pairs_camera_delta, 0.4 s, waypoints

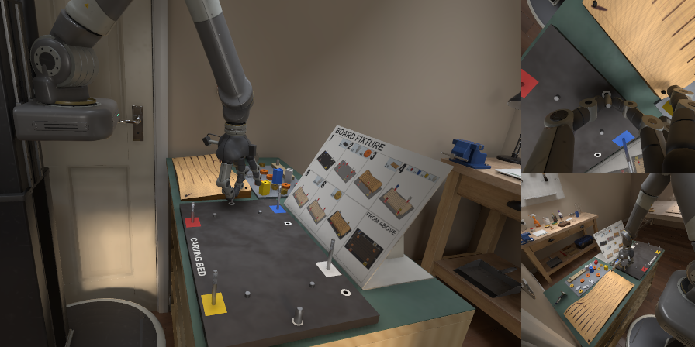R -81 51 920, -7 93 36, 45 -30 84, 9, tips 0 -18 176, 30 105 171, 0 15 178, -30 105 171. Base. Camera 407, 9 -94 -32

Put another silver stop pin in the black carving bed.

position x=-1 y=+10 z=+3 grip=-9 thumb thumb_x=+0 thumb_y=+5 thumb_z=-2 index index_x=+0 index_y=+0 index_z=+0 middle middle_x=+0 middle_y=-8 middle_z=-3 ring ring_x=+0 ring_y=+1 ring_z=+0 | base forward=+0 left=+0 turn_left=+0.0
